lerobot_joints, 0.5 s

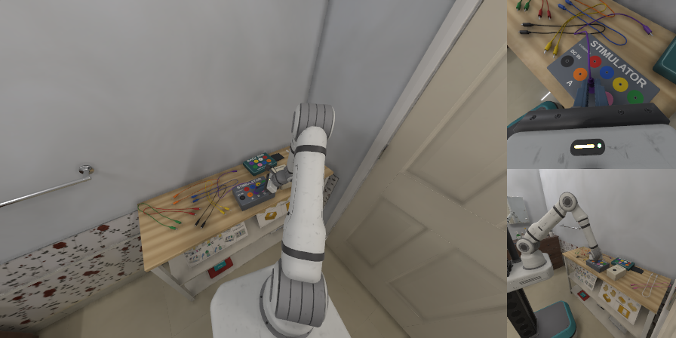R joints 28 46 114 74 48 -153, 560 -85 83, 36 61 -70, 86 -51 0, 11. Torso joints 536. Base. Head -18 43. Camera 1 124 793, 69 -23 -68, -31 -95 0
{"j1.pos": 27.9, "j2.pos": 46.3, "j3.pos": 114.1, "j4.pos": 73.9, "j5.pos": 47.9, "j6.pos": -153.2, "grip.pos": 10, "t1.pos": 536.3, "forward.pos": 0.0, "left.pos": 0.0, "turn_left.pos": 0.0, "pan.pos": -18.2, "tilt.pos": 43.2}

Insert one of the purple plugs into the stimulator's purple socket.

{"j1.pos": 27.8, "j2.pos": 47.4, "j3.pos": 113.7, "j4.pos": 74.4, "j5.pos": 47.3, "j6.pos": -153.8, "grip.pos": 0, "t1.pos": 536.0, "forward.pos": 0.0, "left.pos": 0.0, "turn_left.pos": 0.0, "pan.pos": -18.2, "tilt.pos": 43.2}
